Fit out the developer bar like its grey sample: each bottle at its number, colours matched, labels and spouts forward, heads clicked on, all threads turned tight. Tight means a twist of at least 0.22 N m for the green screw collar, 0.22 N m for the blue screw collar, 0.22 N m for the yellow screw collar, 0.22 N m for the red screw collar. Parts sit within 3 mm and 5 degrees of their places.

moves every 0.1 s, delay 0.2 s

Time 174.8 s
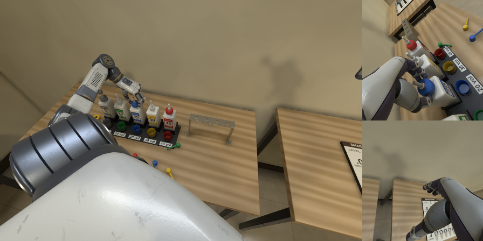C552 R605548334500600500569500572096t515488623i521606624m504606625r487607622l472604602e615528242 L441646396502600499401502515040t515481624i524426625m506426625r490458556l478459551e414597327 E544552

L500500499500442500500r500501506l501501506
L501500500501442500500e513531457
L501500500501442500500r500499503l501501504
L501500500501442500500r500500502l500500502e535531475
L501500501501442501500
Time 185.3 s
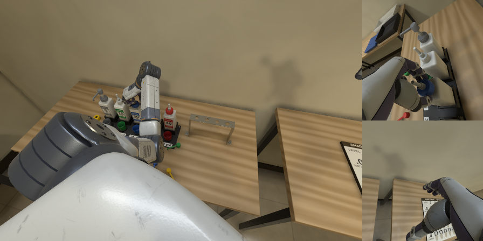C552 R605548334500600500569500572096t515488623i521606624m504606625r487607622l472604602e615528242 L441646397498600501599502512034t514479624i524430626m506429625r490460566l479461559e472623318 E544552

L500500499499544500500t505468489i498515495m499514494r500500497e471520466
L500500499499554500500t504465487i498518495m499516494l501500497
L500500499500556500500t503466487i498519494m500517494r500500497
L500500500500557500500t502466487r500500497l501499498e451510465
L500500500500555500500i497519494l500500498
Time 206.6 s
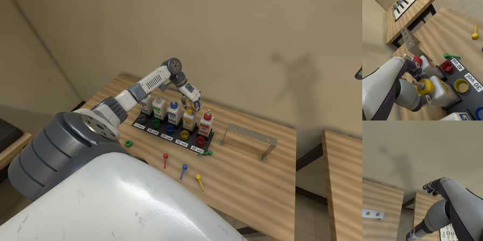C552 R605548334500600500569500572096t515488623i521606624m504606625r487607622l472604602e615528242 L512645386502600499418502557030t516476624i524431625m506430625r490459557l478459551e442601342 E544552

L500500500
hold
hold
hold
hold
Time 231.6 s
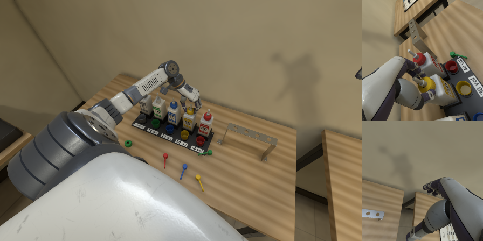C552 R605548334500600500569500572096t515488623i521606624m504606625r487607622l472604602e615528242 L512646386503600499406503533027t526472623i521427625m505432624r490457556l478458551e435602338 E544552

Lt500502500i500499500m500499500
Lt499504500i500497500m500496500
Lt498509500i500493500m500493500r500501501l500501501
Lt492511501i501492500m501491501r500502504l500502503
Lt491508501i502498500m502495501r500501503l501502506
Lt492503501i502502500r500501506l501501503
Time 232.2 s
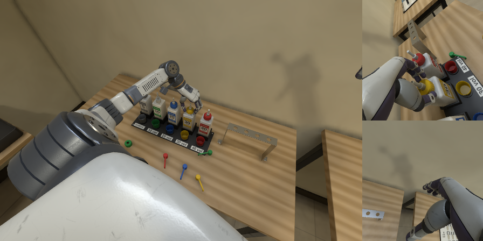C552 R605548334500600500569500572096t515488623i521606624m504606625r487607622l472604602e615528242 L512646386503600499406503535040t526479623i521422625m504426624r490458556l478458551e435602338 E544552

L500497500t495500500l501502503
L500486500r500500502l501501503
L499475500t498500500r500500502
L498471499r500500502
L495473496r500500502l500500502
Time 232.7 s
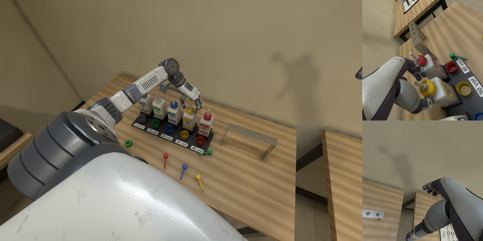C552 R605548334500600500569500572096t515488623i521606624m504606625r487607622l472604602e615528242 L512642386503600499406503535047t516484624i523422625m506422625r490459563l479461558e435601338 E544552

L486482489r500500502l500500501
L476494480
L465505472499498500500r500501501
L459513469499494500500e454498466
L458518471500486500500e463515451
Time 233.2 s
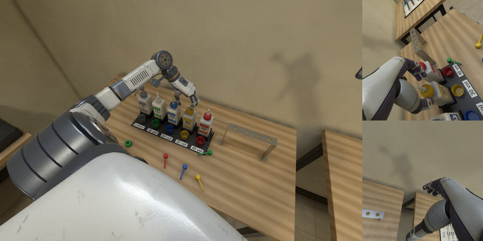C552 R605548334500600500569500572096t515488623i521606624m504606625r487607622l472604602e615528242 L504633379503600499406503535047t515484624i523422625m506422625r490459566l479461559e425597337 E544552

L458520475500479500500m500499500e470523440
L458521479499472501500e472519435
L459520482499467501500
L461520484500465501500
L462519486500464501500t500501500i500499500
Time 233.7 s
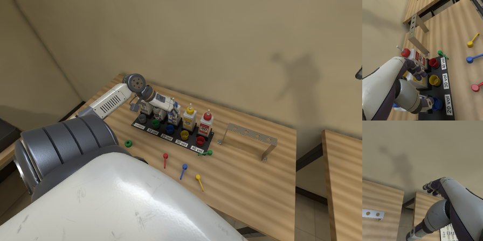C552 R605548334500600500569500572096t515488623i521606624m504606625r487607622l472604602e615528242 L481643366503600500400503499048t515484624i523422625m506422625r490460566l479461559e406603310 E544552

L465518488500464501500
L468518490500464500500
L469518491500465500500e519516444
L470518491500464501500m500499500
L470518491500464501500
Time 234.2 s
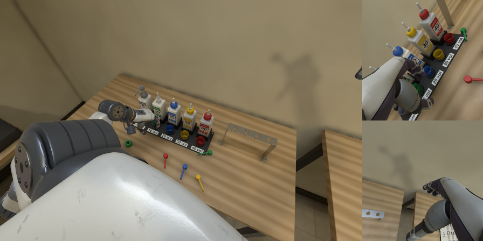C552 R605548334500600500569500572096t515488623i521606624m504606625r487607622l472604602e615528242 L462653359503600501423503436049t515485624i523421625m506422625r490460566l479461559e403609275 E544552

L471517492500464501500e527511462
L472517494500464500500e518505472
L472518496500465500500e514503481
L473518499500465501500e516506488
L475517501500464501500e517509496
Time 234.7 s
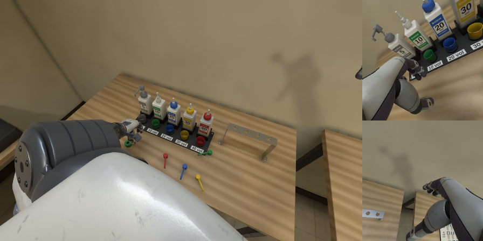C552 R605548334500600500569500572096t515488623i521606624m504606625r487607622l472604602e615528242 L445662355501600502480503402049t515485624i523421625m506421625r490460566l479461559e416615252 E544552

L479516505500466500500e514510505
L482516508500468500500t500501500i500499500e509510514
L484517512500469501500e506511522
L485519513499470501500e503510527
L489520510500478500500e498505523
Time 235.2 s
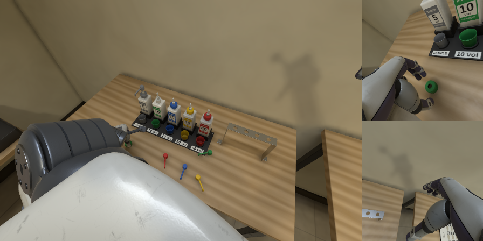C552 R605548334500600500569500572096t515488623i521606624m504606625r487607622l472604602e615528242 L433671357499600502542502409050t515486624i523421625m506421625r490460566l479461559e423620251 E544552

L494520506500488500500e494500515
L498514502e494499508
L500505500
hold
hold
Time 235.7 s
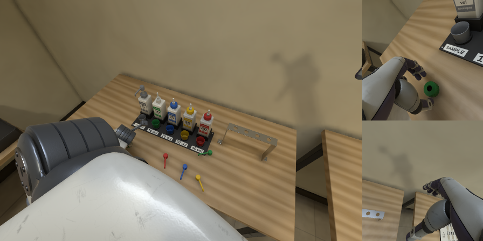C552 R605548334500600500569500572096t515488623i521606624m504606625r487607622l472604602e615528242 L429680360499600502566502425050t515486624i523420625m506421625r490460566l479461559e422622261 E544552

L500508501e494497503
L499516502501500500500t500499500e490495507
L499518501t500491500i500504500m500504500r500500499l500500499e494498505
L500514500t500499500i500501500m500501500r500499500l501500500e500501503
L501508500t501489499i500506500m500506499r500500499l500500499
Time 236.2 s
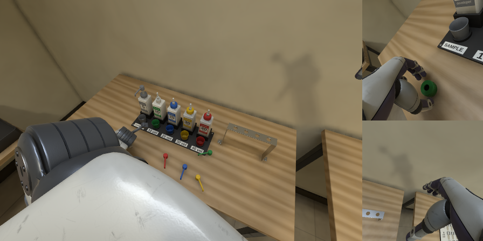C552 R605548334500600500569500572096t515488623i521606624m504606625r487607622l472604602e615528242 L428684361498600502565503424050t515485624i523421625m506421625r490460566l479461559e420621263 E544552

Lt500502500i501500500m500499500r500500501l500500501
L500500500t500503500i500499500m500499500
Li500498500
hold
hold
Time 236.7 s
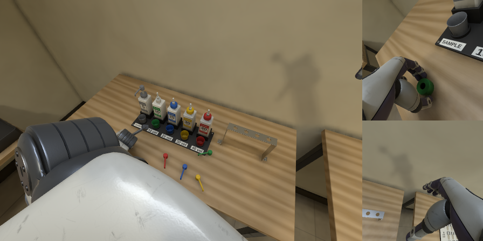C552 R605548334500600500569500572096t515488623i521606624m504606625r487607622l472604602e615528242 L429687361498600502565503424044t515482624i524423625m506423625r490460566l478461560e420621263 E544552

Lt500495500i500505500m500504500
hold
Lt500495500i500505500m500504500
Lt500496500i500505500m500504500
Lt500497500i500505500m500504500
Lt500501500i500501500m500504500
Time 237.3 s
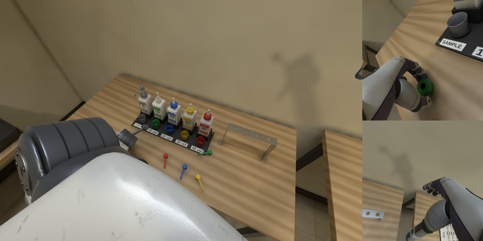C552 R605548334500600500569500572096t515488623i521606624m504606625r487607622l472604602e615528242 L429687361498600502565503424036t515478624i524428625m506427625r490460566l478461560e420621263 E544552

Lt500496499i500503499m500501499r500500499
Lt501484496i499507498m500505498r500500497l501500498
Lt502473493i498512497m499510497
Lt503472491i498514496m499512496r500500497l501500497
L500494500t503473492i498515496m500513496r500500497
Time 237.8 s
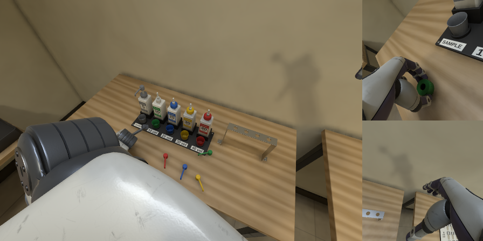C552 R605548334500600500569500572096t515488623i521606624m504606625r487607622l472604602e615528242 L429687361498600502565503424031t515477624i524431625m506430625r490460565l479461559e420621263 E544552

L501483501r500500497l501500497
L505471505500498500500r500500497
L511461511500496500500t503473491r500500497l500500498
L518456518500494500500r500499497l500500498e506507525
L523455525500492500500
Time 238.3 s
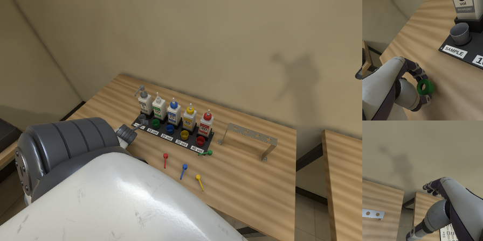C552 R605548334500600500569500572096t515488623i521606624m504606625r487607622l472604602e615528242 L430678362498600503567503426030t515476624i524432625m507430625r490460560l479461555e419621264 E544552

L528457529499490500500r500499498l500499498
L531459532499489500500
L532462533500489501500
L532462534500489501500r499499499l500499499e532502559
L532464534500488500500e533496559
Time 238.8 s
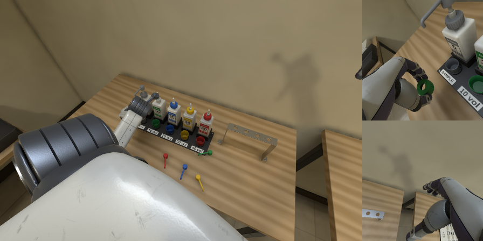C552 R605548334500600500569500572096t515488623i521606624m504606625r487607622l472604602e615528242 L444655377498600502579503438030t515476624i524431625m507430625r490459557l479460552e428627283 E544552

L533464534500488500500e536491558
L532465534500489500500m499513495r500498499l500499499e550491551
L531466533500489500500e570492540
L529471528500490500500e569489530
L525478522500492500500e552485524
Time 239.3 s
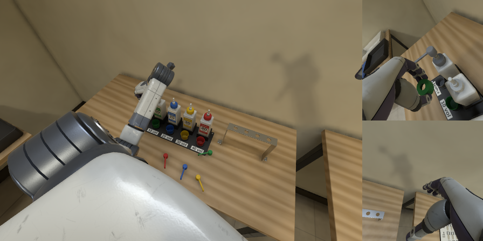C552 R605548334500600500569500572096t515488623i521606624m504606625r487607622l472604602e615528242 L461635395497600502590503457030t515476624i524431625m506430625r490457556l478459551e449625314 E544552

L516490516500495500500e532488514
L508503510500497500500e519495504
L503508504e510500498
hold
L500501500501500500500
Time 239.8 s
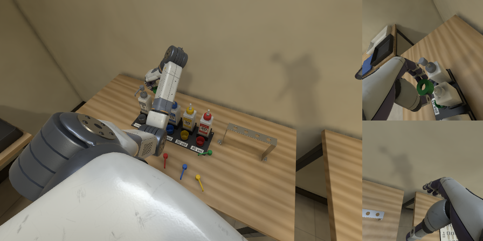C552 R605548334500600500569500572096t515488623i521606624m504606625r487607622l472604602e615528242 L471629404497600500594503467030t515476624i524431625m506430625r490457556l478458551e474619325 E544552

hold
hold
L499505502
L498511504500500499500e505502496
L499519503
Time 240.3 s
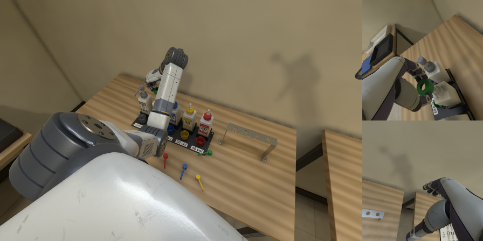C552 R605548334500600500569500572096t515488623i521606624m504606625r487607622l472604602e615528242 L471630405497600501594503467030t515476624i524431625m506430625r490457556l478458551e475619324 E544552

L500524501
L500523500
L500519500
L500515500
L500513499
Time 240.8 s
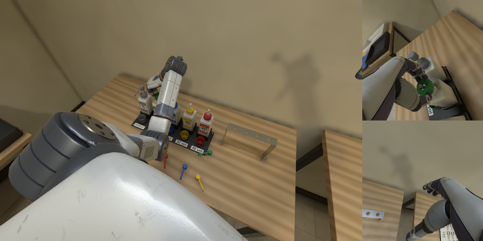C552 R605548334500600500569500572096t515488623i521606624m504606625r487607622l472604602e615528242 L470640406498600501595502467030t515476624i524431625m506430625r490457556l478458551e476621321 E544552

L500507499
hold
hold
L501501501500524500500
L501502500500548500500
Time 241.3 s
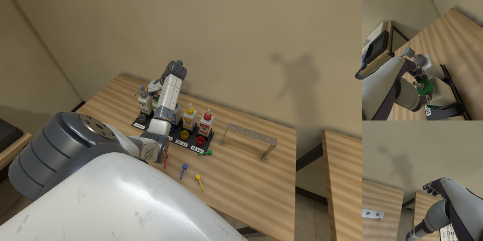C552 R605548334500600500569500572096t515488623i521606624m504606625r487607622l472604602e615528242 L470644406498600501595502468030t515476624i524431625m506430625r490457556l478458551e476622319 E544552

L500502498500558500500e446515472
L500501499500559500500
L501501500500560500500
L501501500500559499500
L501501499500559499500
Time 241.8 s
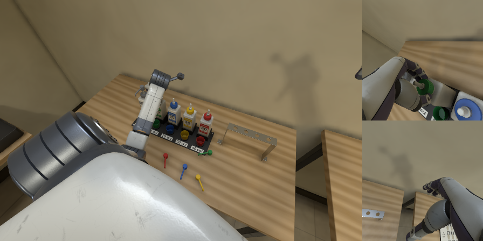C552 R605548334500600500569500572096t515488623i521606624m504606625r487607622l472604602e615528242 L471645406499600502534502406030t515476624i523431625m506430625r490457556l478458551e456628310 E544552

L500501498501560499500
L499501499501559499500
L499501500500559499500e467469527
L499501500500560499500
L500501500500560499500e498470541
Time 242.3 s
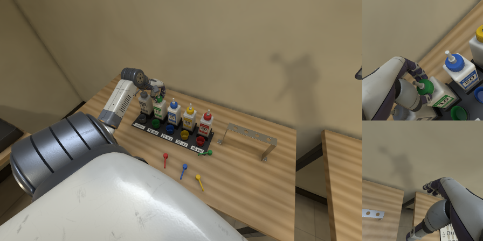C552 R605548334500600500569500572096t515488623i521606624m504606625r487607622l472604602e615528242 L471645405501600502433502426030t515476624i523431625m506430624r490457556l478458551e427618312 E544552

L500501500500559500500
L500501500500559500500
L499501501500558500500
L499501501499555499500
L499500501499534499500
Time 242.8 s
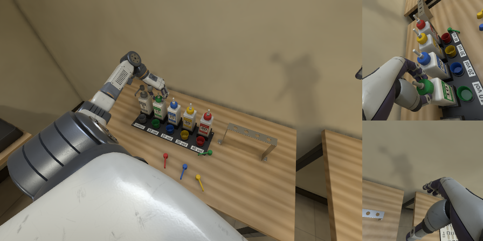C552 R605548334500600500569500572096t515488623i521606624m504606625r487607622l472604602e615528242 L471645404502600500404501526030t515476624i523431625m506430624r490457556l478458551e426601334 E544552

L499500500499513500500
hold
hold
hold
hold
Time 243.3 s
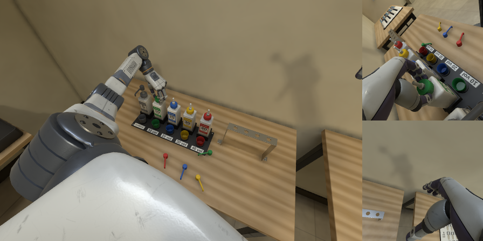C552 R605548334500600500569500572096t515488623i521606624m504606625r487607622l472604602e615528242 L470645404502600498422503563030t515476624i523431625m506430625r490457556l478458551e437592346 E544552

Lt501482496i499510498m500508498
L500500500500499500500t500496499i500502499m500502499
L500500500t500502500i500499500m500499500
L500500500500495500500t500503500i500496500m500497500
L501501501500475500500t500505500i500494500m500494500r500501501l500500501
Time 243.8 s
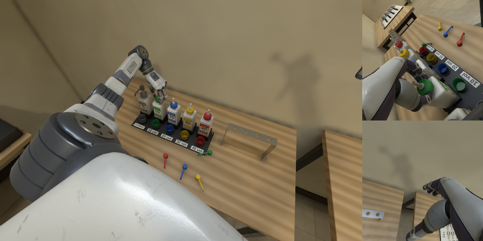C552 R605548334500600500569500572096t515488623i521606624m504606625r487607622l472604602e615528242 L470645404502600498422502562032t515477624i524431625m506430625r490457556l478458551e437593346 E544552

L501501501500453500500t500505500m500494500r500502504l501502504e466525463
L499499500501443499500t500503500m500498500r500501503l501503504
L498498499501441499500r500502506l500501504e470530451
L499499499500441499500r500500504l500500502
L500500500500440499500t500499500r500500504l501500502e492529455
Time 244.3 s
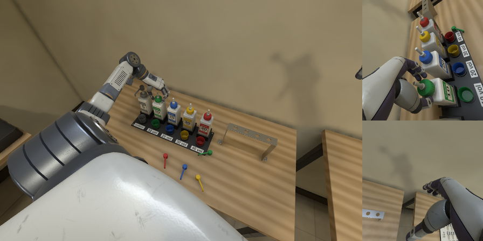C552 R605548334500600500569500572096t515488623i521606624m504606625r487607622l472604602e615528242 L470645405502600500400502499044t515483624i524425625m506424625r490458559l478461554e426601333 E544552

L501500501501441500500r500500502l501500502
L501500500501441500500r500500502e520531468
L501499500501441500500l500500502
L501499500500440500500r500500502
L502500501500440500500r500501501
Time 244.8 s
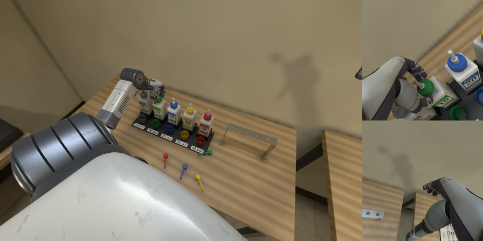C552 R605548334500600500569500572096t515488623i521606624m504606625r487607622l472604602e615528242 L470645405502600502455503411043t515482624i524424625m506425625r490459564l479460558e424616311 E544552

L502500501500441501500r500501501l501500501
L502500501500440501500
L502500501499440501500t500495500i500505500m500504500l500500501
L502500500499440501500
L502499500499445501500i500505500m500504500
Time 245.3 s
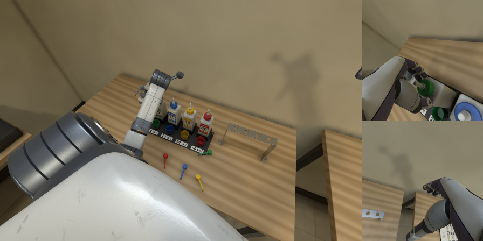C552 R605548334500600500569500572096t515488623i521606624m504606625r487607622l472604602e615528242 L470645405500600503561502421042t515482624i524425625m506425625r490460566l479461559e453627310 E544552

L502499500499466501500t500496500i500505500m500504500
L502499500499492501500t500501500i500499500m500504500e515495504
L500500499500523501500t501493499i499502499m500502499r500500499l501500499
L499501499500546501500t502485497i499506499m500505498r500500497l501500497
L498500499500556501500t501480495i499509498m500507498
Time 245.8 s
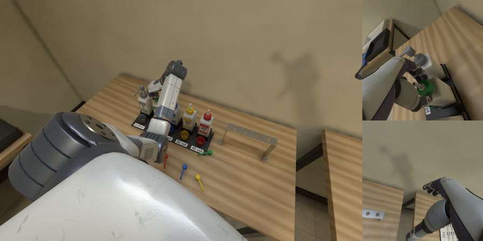C552 R605548334500600500569500572096t515488623i521606624m504606625r487607622l472604602e615528242 L471645405498600501594502466034t515479624i524430625m506430625r490460566l478461560e475622319 E544552

L500500499500559500500t501481495i499510498m500509498r500500497l501500497
L500500500500559500500t500482495m500509497r500500497
L500500500500559500500t500480494i499512497m500511496r500500497l500500498
L500500500500559499500r500500497l500500498
L500500500500560499500m500510497r500500497l500500498
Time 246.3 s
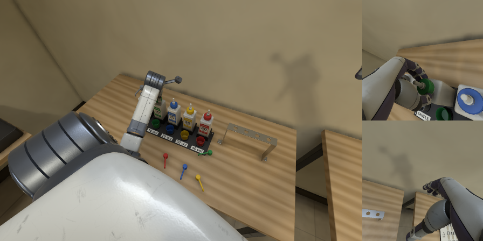C552 R605548334500600500569500572096t515488623i521606624m504606625r487607622l472604602e615528242 L470645405499600502518503402030t516475624i524430625m506430625r490460562l479461556e451628307 E544552

L499500500500559499500
L499500501500559499500r500499498l500499498e465469526
L500500501500559499500
L500500501500559499500
L500500501500559499500r499499499l500499499
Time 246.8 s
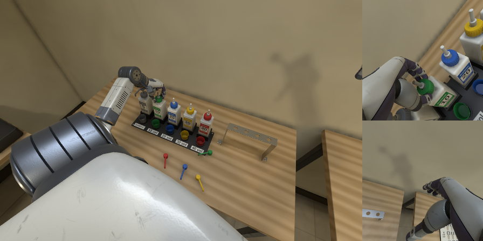C552 R605548334500600500569500572096t515488623i521606624m504606625r487607622l472604602e615528242 L470645405501600502421502439030t516475624i524431625m506430625r490460558l479460553e425615314 E544552

L500501502500559499500
L500501502499559500500
L499500501499554500500r500499499l500499499
L499499501499534500500
hold
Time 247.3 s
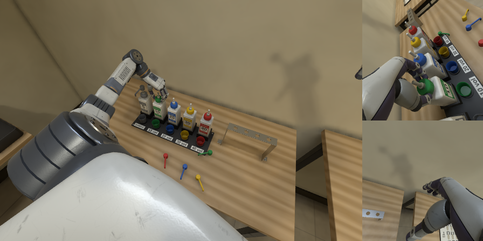C552 R605548334500600500569500572096t515488623i521606624m504606625r487607622l472604602e615528242 L470645405502600500409502541030t516476624i524431625m506430625r490459557l478459551e430598339 E544552

L500500499500502500500
hold
hold
hold
Lt500486497i498508499m500507498r500499500
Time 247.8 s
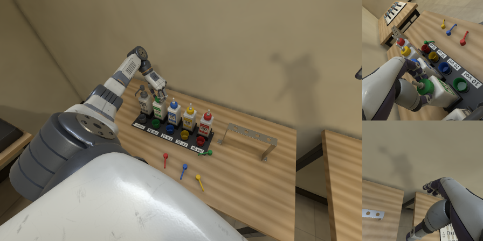C552 R605548334500600500569500572096t515488623i521606624m504606625r487607622l472604602e615528242 L470645405503600499419503558030t516476624i525431625m506430625r490458556l478458551e436593345 E544552

Lt500496499i500502499m500502499r500499500
L499500500500499500500t500501500i500499500m500499500r500501500
L499500500500495500500t500503500i500497500m500497500r500501500
L500500500500475500500t500504500i500495500m500495500
L500500500500454500500
